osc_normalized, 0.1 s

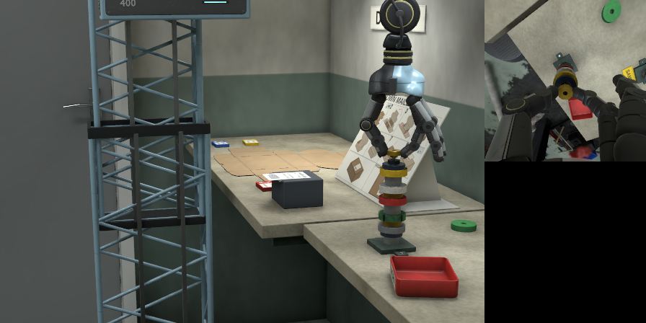R 492 473 223, 0 -1 -100, 52 85 -1, 23, tips 0 -24 175, 30 95 176, 0 22 178, -30 94 177. Base. Camera 1917 -150 511, -96 20 -20, 20 98 -1

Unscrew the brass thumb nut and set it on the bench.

[-0.003, 0.000, 0.002, 0.002, 0.004, 0.313, 0.89, 0.000, 0.000, 0.000, 0.000, 0.000, 0.000, 0.000, 0.000, 0.000, 0.000, 0.000, 0.000, 0.000, 0.000, 0.000]
